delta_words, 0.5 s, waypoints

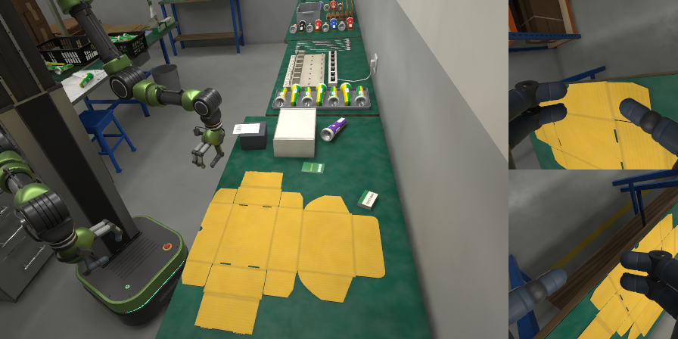R -469 673 533, 33 81 49, 45 -59 67, 48, tips 0 -33 129, 12 32 131, -12 32 131. L -246 676 868, -33 81 -49, 44 59 67, 47, tips 0 33 129, 12 -31 131, -12 -31 131. Base. Camera 796, -7 63 78, 99 11 0

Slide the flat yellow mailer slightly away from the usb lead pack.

R right 2 down 2 near 2 tipaway 0t500500500i500500500m500500500 L right 2 down 1 near 2 tipaway 0 open 1t500500501i500500500m500500500 B574473549
